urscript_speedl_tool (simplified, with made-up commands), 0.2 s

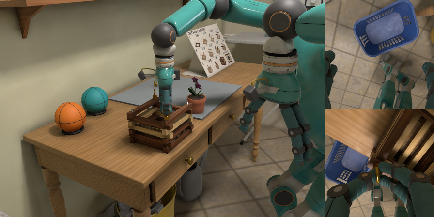R -7 362 853, -1 100 3, -1 -3 100, 0, tips 0 -7 145, 12 6 146, -12 5 146. L 206 295 516, 0 100 0, -50 -1 87, 126, tips 0 75 145, 12 -74 147, -12 -74 147. Base. Camera 514, -2 39 92, 100 5 0

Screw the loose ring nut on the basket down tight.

right: speedl(in_tool([-0.006, -0.001, 0.001, -0.01, -0.02, 1.00]), a=5)
right: rq_move(255)
right: set_thumb([0.000, -0.082, 0.036])
right: set_index([0.000, 0.075, 0.030])
right: set_middle([0.000, 0.070, 0.030])
left: speedl(in_tool([0.000, 0.000, 0.000, 0.00, 0.00, 0.00]), a=5)
left: rq_move(0)
left: set_thumb([0.000, 0.000, 0.000])
left: set_index([0.000, 0.000, 0.000])
left: set_middle([0.000, 0.000, 0.000])
set_base([0.000, 0.000, 0.00])
